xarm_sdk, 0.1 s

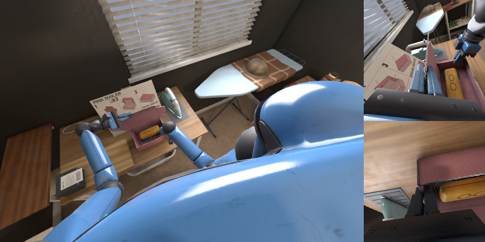R 505 -105 68, 47 1 -88, -2 100 0, 9. L 590 72 256, 25 -89 -37, -84 -2 -54, 10. Base. Camera 89 -30 861, 46 -23 -86, -44 -90 0
right.set_servo_cartesian([505.2, -104.7, 68.1, -179.9, 27.8, -178.8])
right.set_gripper_position(83)
left.set_servo_cartesian([589.6, 71.6, 256.4, -124.7, -49.3, -136.5])
left.set_gripper_position(88)
base.move(0.0, 0.0, 0.0)

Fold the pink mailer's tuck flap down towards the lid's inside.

right.set_servo_cartesian([505.3, -104.5, 66.9, -179.9, 27.8, -178.7])
right.set_gripper_position(2)
left.set_servo_cartesian([586.8, 71.6, 248.6, -116.1, -41.8, -142.7])
left.set_gripper_position(70)
base.move(-0.1, -0.1, 0.0)
